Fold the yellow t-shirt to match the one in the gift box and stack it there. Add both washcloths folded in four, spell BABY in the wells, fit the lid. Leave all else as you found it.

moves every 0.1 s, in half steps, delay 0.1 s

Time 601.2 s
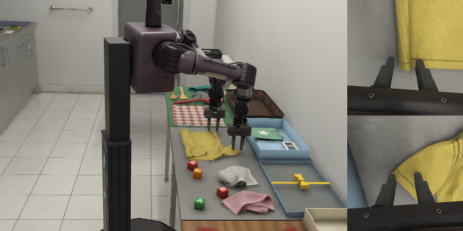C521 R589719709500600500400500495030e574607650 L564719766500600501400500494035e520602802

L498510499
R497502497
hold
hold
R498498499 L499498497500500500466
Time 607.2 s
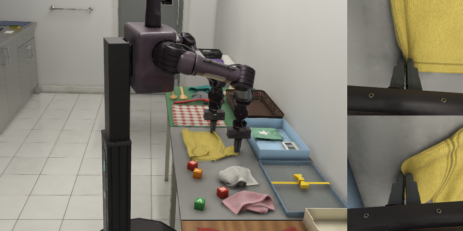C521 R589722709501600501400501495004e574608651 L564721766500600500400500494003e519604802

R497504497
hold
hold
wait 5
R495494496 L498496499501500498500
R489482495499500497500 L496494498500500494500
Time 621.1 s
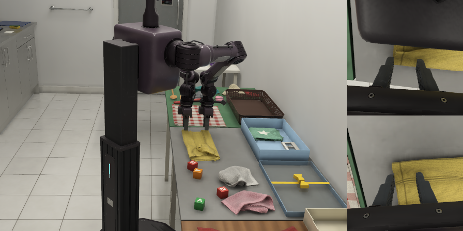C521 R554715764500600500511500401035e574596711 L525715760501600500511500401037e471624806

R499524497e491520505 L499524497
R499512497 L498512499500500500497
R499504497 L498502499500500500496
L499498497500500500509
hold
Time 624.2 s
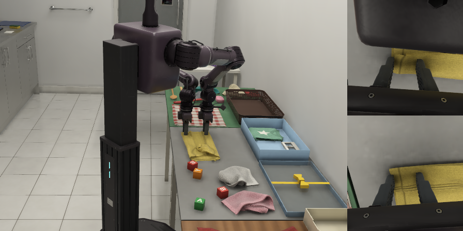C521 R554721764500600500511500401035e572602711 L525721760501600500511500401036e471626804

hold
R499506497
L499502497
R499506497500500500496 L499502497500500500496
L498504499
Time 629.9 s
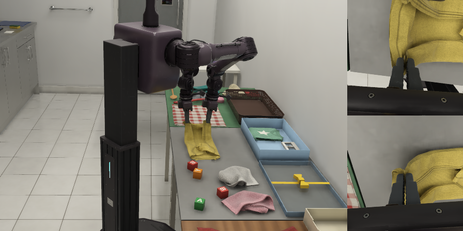C521 R555700754491600499511500401003e583588698 L527700750509600502511501401005e481610807

R501476472499500502500 L501476472501500498500e526476489
R502484468 L501484470e530476484
R502486468 L504486469e528482484
R501486470 L502486468e523490486
R501486470 L501486470e527480483
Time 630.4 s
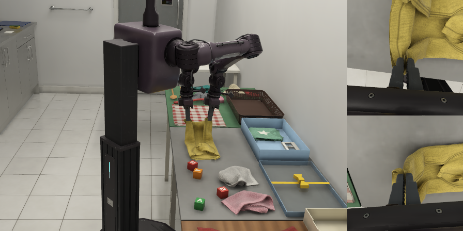C521 R556694746489599498511500401003e586583690 L527694743510599502511501401005e488603803

R501486470 L501486470e530472480
R502486468 L501486470e525480482
R502488468 L501486470e520492482
R501490472 L501490472e518498483
R499494476 L500496474e515502485
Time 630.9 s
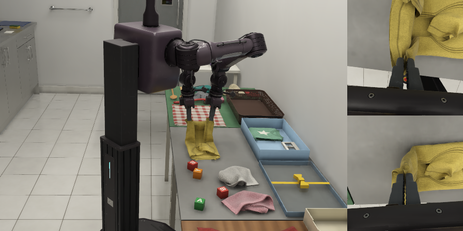C521 R557691738489599499511500401003e589580683 L528691735510599502511501401005e496598797

R498496478 L501498477e515498485
R499498480 L499498480e514492486
R499498487 L498498488e509488493
L498498495e503494499
hold
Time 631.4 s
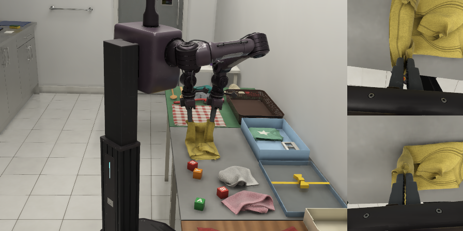C521 R557690732489599498511500401003e590579678 L529690729510599502511501401005e500597793

hold
hold
hold
L496498500
hold
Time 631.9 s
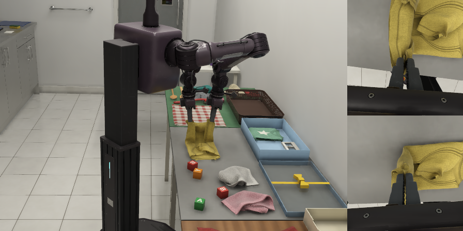C521 R557690732489599498511499401003e590579678 L529690729510599502511501401005e500597793

L497500501
L497500501
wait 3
R497500501 L497498501
R496500505 L496498505500498500500 B499499499
R495498511 L496498509 B498497497
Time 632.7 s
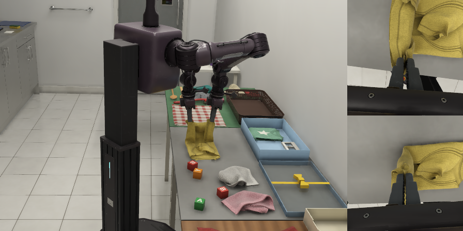C521 R557690733489599498511499401003e590579678 L529690729510599502511501401005e500597793

R494498515500498500500 L495500513 B497496496
R493498517 L493500517500498500500 B496494495
R493498523500498500500 L492498520 B495493494
R491498527500496500500 L492498525500496500500 B494492493
R490500530 L490500529 B494491492
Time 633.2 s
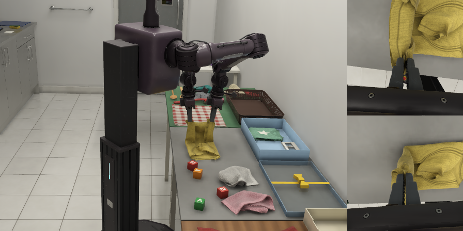C521 R557690733489599498511499401003e589580677 L529690730510600502511501401005e499596793

R490500535501496498500 L490500530501496498500 B493490492
R491498537 L491498533501496498500 B492489491
R488498540500496500500e486500540 L489498537500496500500 B491489490
R487498542500496500500e482498544 L487498538500496500500 B491488489
R489498543500496500500 L487500538500494500500 B491488489
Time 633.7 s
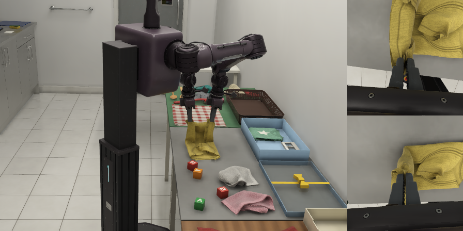C521 R557690733489599498511499401003e586581675 L529690730510599502511501401005e496595792

R488498545500496500500 L488500540 B491487489
R488500545500494500500 L490498541500496500500 B491487488
R486500544 L490498541500494500500e465486527 B490487488
R488498545503496499500 L489500539500494500500 B490487489
R487498542503496499500 L487500538500496500500 B491487489
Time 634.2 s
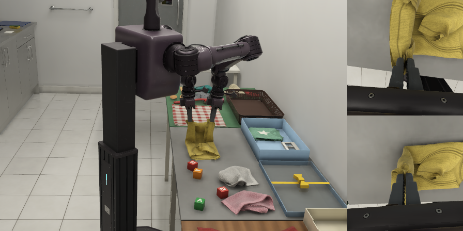C521 R557690733489599498511499401003e582582673 L529690730510599502511500401005e492593790

R488498540500496500500 L489498539500496500500 B491488489
R490500539500496500500 L491498537500496500500 B491488490
R490498539500496500500 L491500533500496500500 B492489490
R490498535500496500500 L490500529500496500500 B493490491
R492498529500496500500 L491498527 B493491492
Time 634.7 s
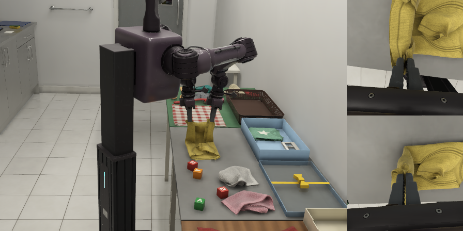C521 R557690733489599498511500401003e576584670 L529690730510599501511500401005e487592786

R491498527 L492498525500496500500 B494492493
R493498523501498498500 L494498521 B495493494
R494500519 L495500517 B496494495
R497500514500498500500 L497500512500498500500 B497495496
R497498507 L497498507 B498497497
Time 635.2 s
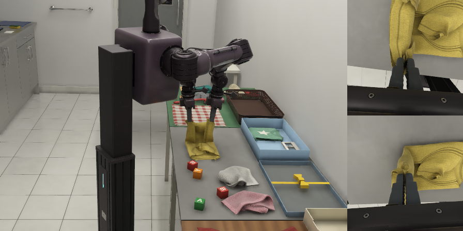C521 R557690733490599498511499401003e571585668 L528690730510599501511500401005e483591784

R499498502 L498498504 B499498498
R498498499
hold
hold
R500500485502500501500 L500500485502500501500
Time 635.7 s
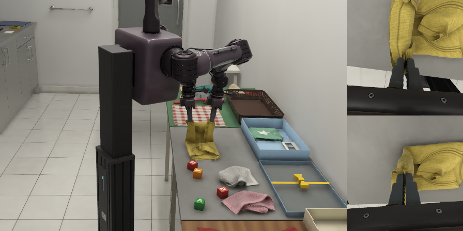C521 R557690733490599498511499401003e570585668 L529690730510599501511500401005e483591784

R502500475504500500500 L502500473504500500500
R504500469506500500500 L505502467506500500500
R504502469506500502500 L503502467
R504502469504500502500 L502502468504500500500
R501502472504500500500 L501502470504500500500
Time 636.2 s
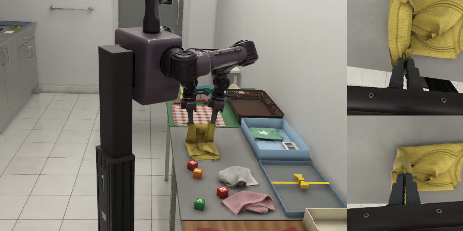C521 R558691726489599502511503401003e575585661 L530691723510599505511503401005e491593780

R501500472504500500500 L501502470504500500500
R501502470504498500500 L501502470504500500500
R501508470504498500500 L502506468506500500500
R501512470506500500500 L502512468
R501514470 L501516470504498500500
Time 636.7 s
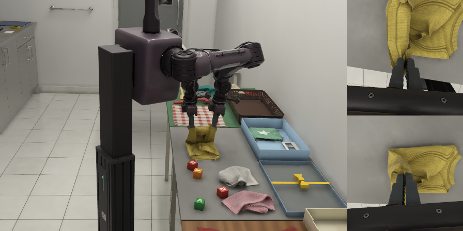C521 R559693719489599507511508401003e580585653 L530692715510599509510508401005e500595773

R501514470504500502500 L502516473504498500500
R501516472504500502500 L501514472506500502500e533510466
R501516472506500500500 L501514472506500500500e535504462
R501514470 L501514472504500500500e532496463
R501514470504500500500 L501514472504500500500e532490463
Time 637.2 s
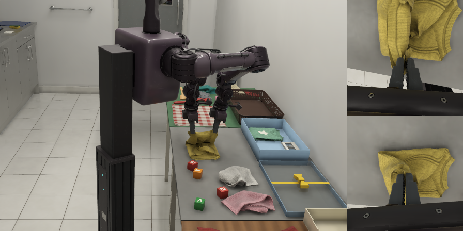C521 R560697711488599511511513401003e584587643 L531697707509599514511513401005e511598761

R501518477504500500500 L501516477504500502500e526496468
R500520478 L500520478
R501520483503500499500 L499522482502500501500
R499522482 L501522483504500502500
R499522482503500499500 L499522482
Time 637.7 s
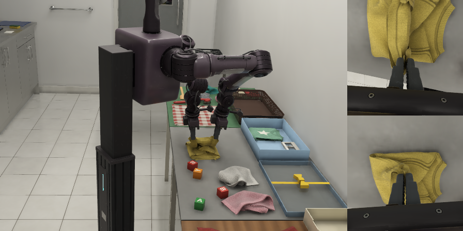C521 R560702706489598514511515402003e586589639 L532702702508598516511515402005e516599755

R499520480503500499500 L499522480502500501500
R501520481503502499500e505526478 L501520481502500501500
R501522483503502499500e504530476 L501520483502500501500e510514476
R499522487503500499500 L499522487
R499522491 L498524488502500501500
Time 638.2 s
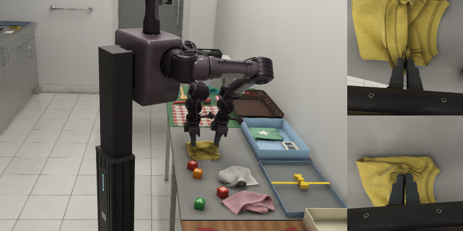C521 R561709701489598516510517402003e587595633 L533708697507598518511517402005e519604748

R497526490501500498500 L497526492
R499522493e498524495 L499522493499500502500e495526496
R499522491499500497500e497528490 L499522491e494528498
R499522491e499524493 L499522493
R499514493501500498500e498518495 L498514495
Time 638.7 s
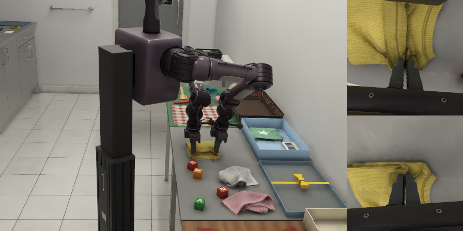C521 R561715698491598516511517402003e587601631 L533715694505598518510517402005e519610744

hold
hold
hold
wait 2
R497498503
hold
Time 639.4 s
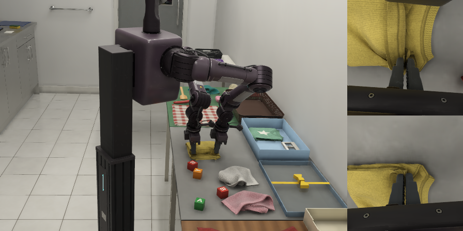C521 R561717698491598517511518402003e586603630 L533717694505598518510517402005e519611743

hold
R499500502
hold
R497498501
hold
R498498495496500498500 L499500497497498501500
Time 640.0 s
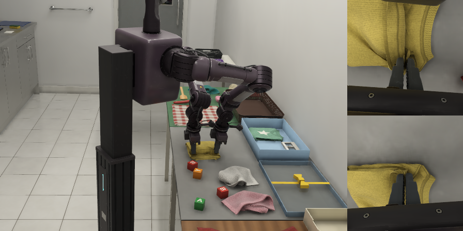C521 R561717698491598517511518402003e586603631 L533717694505598518510517402005e519611743

R500500485492500499500 L499502493491498501500
R500502478487500499500 L497502490487500499500
R499502476486500498500 L498502488486500498500e482510529
R499500482487500499500 L499500491490500498500e484512524
hold
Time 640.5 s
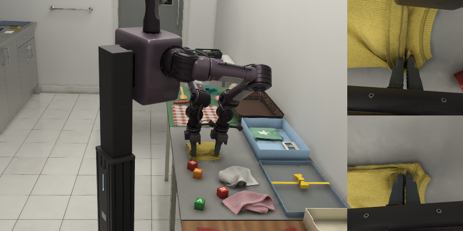C521 R561717694492599507511508401003e586602633 L533717692505599509511508401005e517612748

R499498497 L498500499498500499500
hold
hold
hold
hold
R496502498
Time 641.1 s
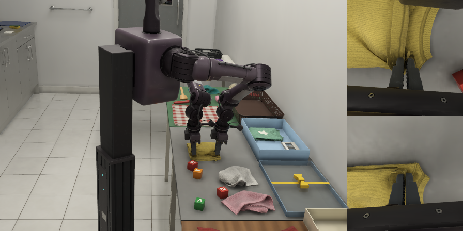C521 R561717693492599506511507401003e586602633 L533717691506600508511507401005e516613749

hold
hold
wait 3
R498498499501500498518 L496498498500500500515
R498496499 L497498497500500500516
R500492496 L499494493
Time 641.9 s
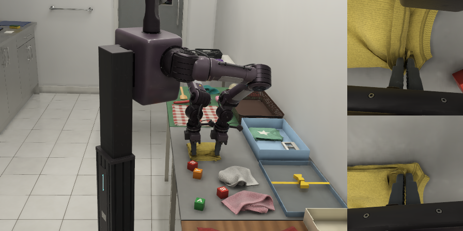C521 R561717693492600506511507401003e586602633 L533717691506600508511507401005e516613749

R499488491500500500516 L498488488500500500517
R498486488 L498484488
R498482488498500499504 L498484488501500498509
R500474496 L499476493498500499500
R497466503496500498504 L497466501496500498504
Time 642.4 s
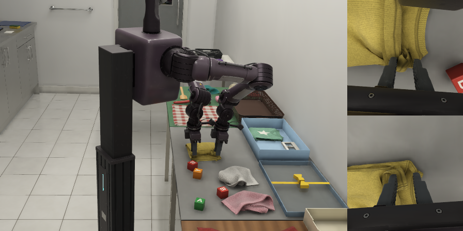C521 R562714690493600506511507401026e587600631 L533714688506600508511507401027e517612748

R496462505494500500500 L496462505494500498500
R494464504 L497464503
R495478502 L497478501497500501500
R498492499498500499500 L498492499
hold
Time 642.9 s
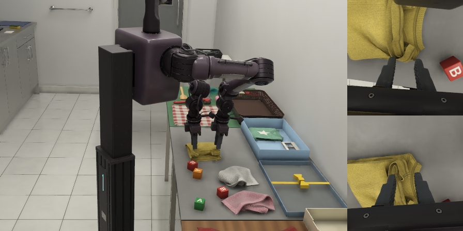C521 R561706691493600503511504401030e587596631 L533706689507600504511504401031e516609752

hold
hold
R496498520 L495498517
R493496538500500500503e491500542 L494496536498498499503
R492496546498500499500 L492496546
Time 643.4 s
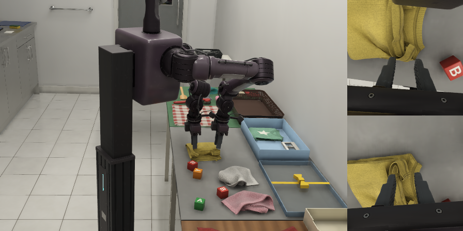C521 R561706693493600503511503401030e587596633 L533706690506600504511504401031e515608753

R494496547499500497505 L492498546498500499505e476484538
R493496545498498499500 L493498543
R493496545 L494496541499498502500
R493496543 L493496543499498502500
R493496543499500497504 L495496543498500499503
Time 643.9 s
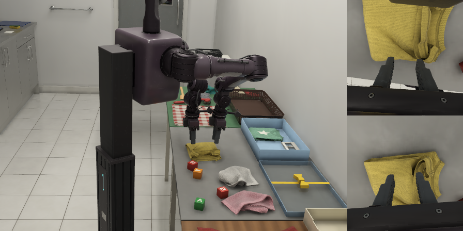C521 R560705705493600501512502401035e583596645 L531705702506600503512502401036e508605764

R493496545 L493496543498500499500
R493496545 L491496542
R495496543498498499500 L493496543499498502500
R495496539 L496496537e472486525
R496496524 L497498523e485486515
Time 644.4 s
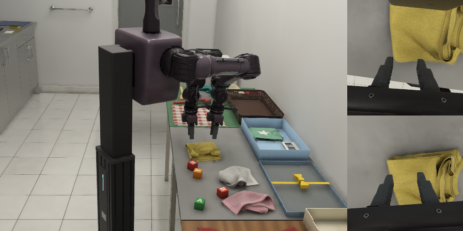C521 R558704718494600499512500401039e578597656 L530704714505600501513501401039e499602773

R498498506
L499498497500500500500
L500498496
hold
hold
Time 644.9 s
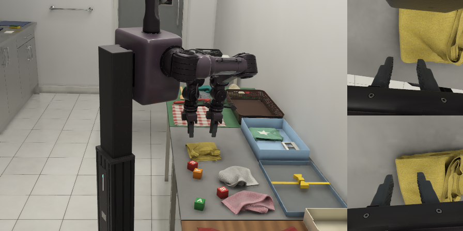C521 R558704721494600499513500401039e577598659 L530704717505600501513500401039e497600775

hold
hold
R502498496 L502498496
hold
L499500497
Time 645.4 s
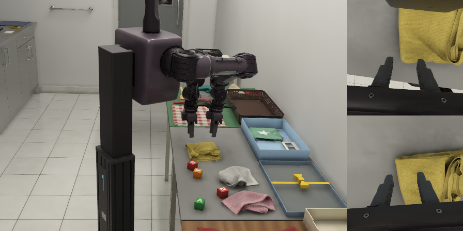C521 R558704721494600499513500401039e577598659 L530704717505600501513500401039e497600775

hold
hold
R496504490498500504491 L503504488502500496491
R491510479499500508483 L506508479501500492483
R491514475501500509500 L508512475502500490500
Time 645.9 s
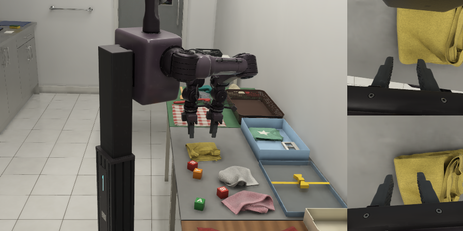C521 R558705720492600499513500401039e577598658 L531705716507600501513500401039e498601774

R491512475501500509474 L508512475502500490480
R490512477498500510500 L507512477501500487500
R490512477498500510495 L507512477501500487494
R490512477498500510500 L507512477502502490500
R490512477499500508500 L507512477501502492500
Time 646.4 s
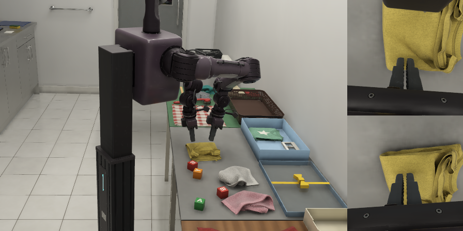C521 R555709714483599498513500401005e579601653 L533709710518598502513500401004e500605771

R494514482500500506500 L503514482500500494500
R499516487 L501514487
R500516489 L502514490
R499514491 L499516491
R499514491 L499516491e496524494
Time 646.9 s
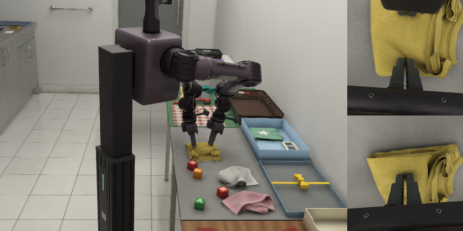C521 R555714710480598497513500401005e580604650 L534714706521598503513500401004e502610768

R500514489500500500497e499504502 L500514489e493526495
R500510485e502500496 L500508485e499520491
R501502481e505498489 L499502480
R500500478500502500509e506500485 L502500479
R500500478 L503500477
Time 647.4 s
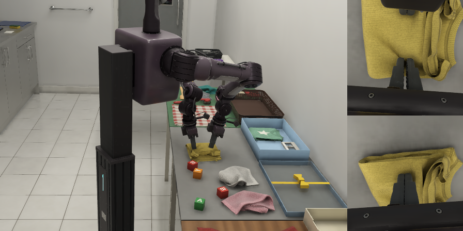C521 R555716706479598497513500401000e581604649 L534716703521598503512500401004e502614766

R502502479 L501502477
R502500479 L499502480
R500500478 L501500481
R500500478 L502500479
R501502481 L501500481
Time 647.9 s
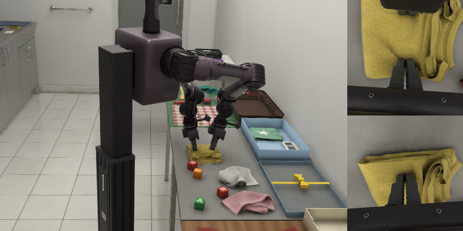C521 R556716700479598497512500401004e583604643 L536716696521598503513500401004e506617761

R501500483 L501500483
R501500483 L500502485
R501500483 L500502485
R501502483 L500500485
R500502485 L501500483
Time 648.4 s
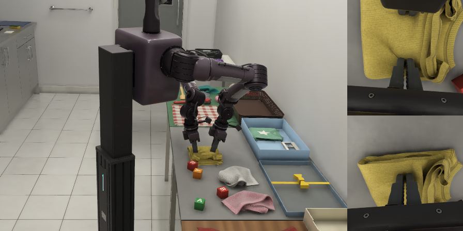C521 R557717696479598497512500401004e584604640 L536717693521598503513500401004e507619758

R500500485 L501500483
R500500485 L500502485
R500502485 L499502487
R499502487 L499502487
R499502487 L500502485
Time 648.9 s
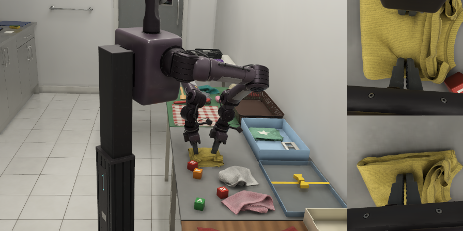C521 R557718692479598497512500401004e585604637 L536718688521598503512500401004e509621755

R502504486 L500502485
R500504485 L502504486e495518491
R499502487 L501504487e492522494
Le495512496
R499500497
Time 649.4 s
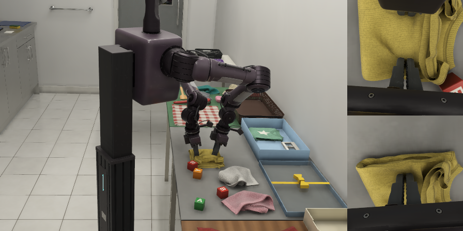C521 R558718689479598497512500401004e586604634 L537719685521598503513500401004e509625752

hold
hold
hold
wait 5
R496500516 L496500516
R493500532 L493500532
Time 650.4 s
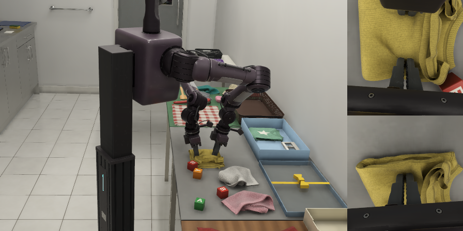C521 R558719688479598497512500401004e586604634 L537719685521598503513500401004e509625752

R490500539501498498500 L493500538
R492498540 L490500539
R493498538 L491498537
R493500538e487502538 L493498538
R494500536 L494500536
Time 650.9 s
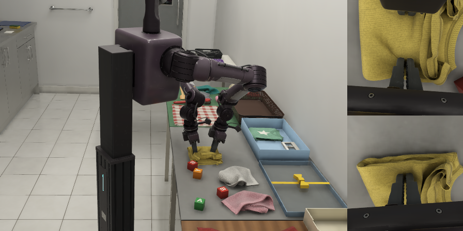C521 R556719698480598497513500401004e583606642 L536718694521598502512500401004e504622760

R494498536 L494500536
R493500538 L493500538
R493500538 L493500538e482480527
R494500536 L494500536
R493500534 L495500534
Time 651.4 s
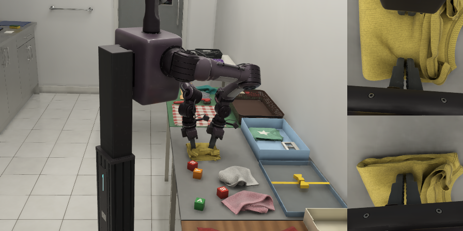C521 R555719709480598497513500401004e579607651 L534719705521598502513500401004e498618768

R494498521 L496500520
R498498506
hold
hold
hold
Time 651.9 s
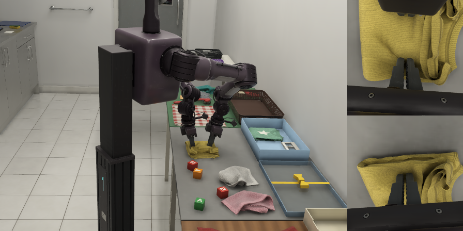C521 R554719714480598497513500401004e577607655 L534719710521598502512500401004e495616771

hold
hold
R499496497 L498502499
R501492498 L500504500
R501488498499500502500 L501506498502500501500
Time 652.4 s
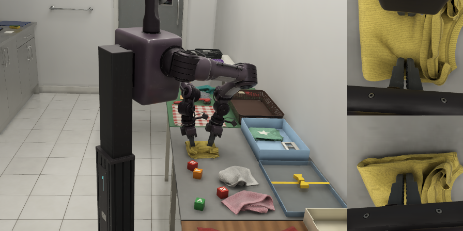C521 R554718713480598497513500401004e577607655 L534719710521598502513500401004e495617771

R499488497 L499506497
hold
R499498497 L498504499
hold
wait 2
R499498491
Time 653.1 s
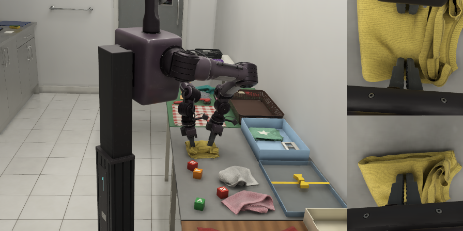C521 R554717713479598497513500401004e578606654 L534720710521598503512501401004e496617771

R501498483
R503498482
R503498482
R501498481
R501498481
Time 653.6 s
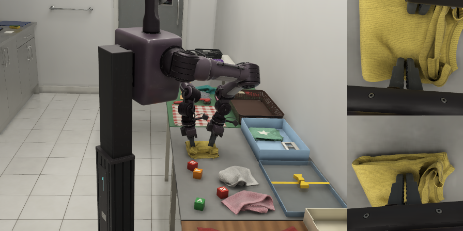C521 R555716710479598497513500401004e579606652 L534720710521598503512501401004e496617771

R501498481
R501498481
R501500481
R501500481
R501500481
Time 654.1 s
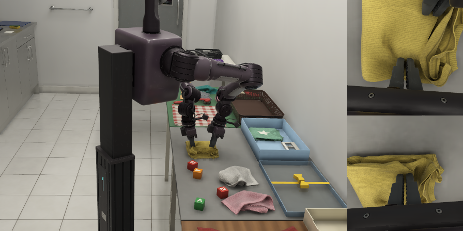C521 R555717704479598497513500401004e582605647 L534720710521598503512501401004e496617771

R503500482
R501500483
R501500483
R501500483
R501500483e504492491
